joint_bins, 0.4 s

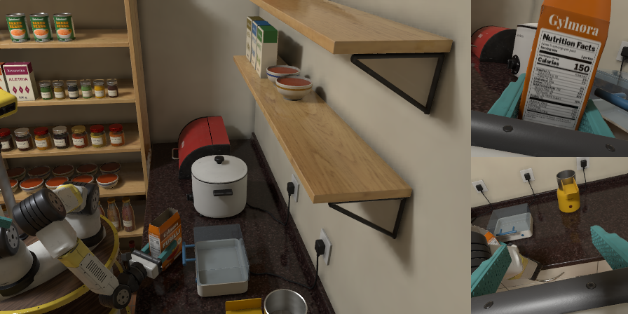R joints 38 -19 -6 114 55 85 79, 422 -236 1332, 61 65 -45, 73 -68 0, 110. L joints -52 64 -39 121 132 -79 158, 427 257 997, -16 98 8, 99 16 0, 56. Camera 1263 -466 1917, -52 71 -47, 80 60 2

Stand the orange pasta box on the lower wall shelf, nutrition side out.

128 128 128 128 128 128 128 255 107 85 110 139 111 107 104 120
